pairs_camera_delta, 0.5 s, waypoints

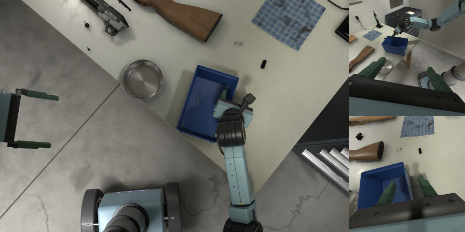R 199 -62 1011, 20 -54 82, 95 33 -2, 60. L -312 14 760, 84 13 53, -19 98 7, 110. Camera 1134, 0 -13 -99

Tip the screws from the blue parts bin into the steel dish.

R: position x=+6 y=-13 z=+31 rotation rx=+0.2 ry=+0.0 rz=+0.0 grip=-16 | L: position x=+0 y=+0 z=+0
